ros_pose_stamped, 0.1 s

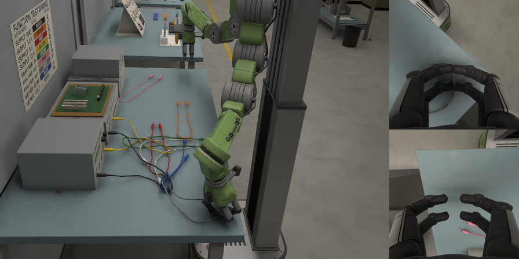R 250 -544 94, 0 0 -100, -1 100 0, 20, tips 18 -18 131, 18 18 130, -18 18 130, -18 -18 130. L 184 576 7, -22 -19 -96, -64 77 0, 0, tips 18 3 131, 18 -8 133, -18 -6 130, -18 4 130. Base. Camera 354 1445 781, -7 -87 -49, -100 5 5
right_pose: {position: {x: 0.2498, y: -0.5438, z: 0.0945}, orientation: {x: 0.004, y: -1.000, z: 0.000, w: 0.002}}
right_gripper: {position: 0.0199}
right_thumb: {thumb_x: 0.0184, thumb_y: -0.0180, thumb_z: 0.1307}
right_index: {index_x: 0.0184, index_y: 0.0179, index_z: 0.1302}
right_middle: {middle_x: -0.0184, middle_y: 0.0179, middle_z: 0.1302}
right_ring: {ring_x: -0.0184, ring_y: -0.0179, ring_z: 0.1303}
left_pose: {position: {x: 0.1844, y: 0.5765, z: 0.0072}, orientation: {x: 0.339, y: -0.929, z: 0.053, w: 0.139}}
left_gripper: {position: 0.0000}
left_thumb: {thumb_x: 0.0184, thumb_y: 0.0031, thumb_z: 0.1308}
left_index: {index_x: 0.0184, index_y: -0.0077, index_z: 0.1332}
left_middle: {middle_x: -0.0184, middle_y: -0.0056, middle_z: 0.1301}
left_ring: {ring_x: -0.0184, ring_y: 0.0045, ring_z: 0.1298}
base: {forward: 0.0000, left: 0.0000, turn_left: 0.000}

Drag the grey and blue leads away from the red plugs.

right_gripper: {position: 0.0205}
right_thumb: {thumb_x: 0.0184, thumb_y: -0.0179, thumb_z: 0.1307}
right_index: {index_x: 0.0184, index_y: 0.0181, index_z: 0.1298}
right_middle: {middle_x: -0.0184, middle_y: 0.0181, middle_z: 0.1298}
right_ring: {ring_x: -0.0184, ring_y: -0.0182, ring_z: 0.1298}
left_pose: {position: {x: 0.1834, y: 0.5760, z: 0.0077}, orientation: {x: 0.339, y: -0.929, z: 0.053, w: 0.139}}
left_thumb: {thumb_x: 0.0182, thumb_y: -0.0068, thumb_z: 0.1232}
left_index: {index_x: 0.0184, index_y: 0.0133, index_z: 0.1184}
left_middle: {middle_x: -0.0184, middle_y: 0.0103, middle_z: 0.1196}
left_ring: {ring_x: -0.0184, ring_y: -0.0102, ring_z: 0.1202}
base: {forward: -0.0001, left: 0.0001, turn_left: 0.000}
